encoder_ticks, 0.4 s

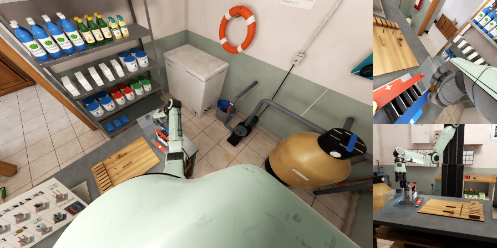R joints 38 28 76 33 -88 -64, 622 -278 161, 0 -1 -100, 87 49 0, 22, tips 19 35 148, 31 76 150, 8 76 150, -13 49 80. Torso joints 831. Base. Camera 83 -49 940, 43 -39 -82, -67 -74 0
2484,2370,2910,2426,1048,1317,22,19,35,148,31,76,150,8,76,150,-13,49,80,831,0,0,2048

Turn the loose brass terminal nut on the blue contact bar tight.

2490,2410,2844,2456,1003,1217,17,20,35,148,31,74,149,8,69,150,-13,49,79,831,0,0,2048
